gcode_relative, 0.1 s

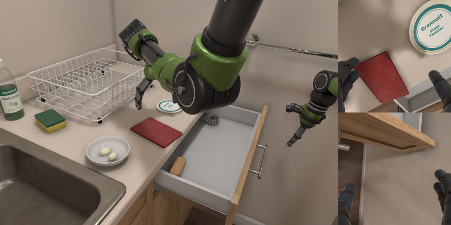R 389 -273 121, 60 -17 -78, 66 -43 61, 126, tips 0 -75 146, 12 74 147, -12 74 147. L 510 240 223, -6 0 -100, 4 -100 -1, 116, tips 0 67 146, 12 -66 147, -12 -66 147. Camera -201 451 623, 81 -29 -51, -31 -95 5

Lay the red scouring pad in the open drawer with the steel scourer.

T2 G91 G1 X-10.8 Y4.6 Z3.0 A0.1 B-0.3 C4.0 S116.3
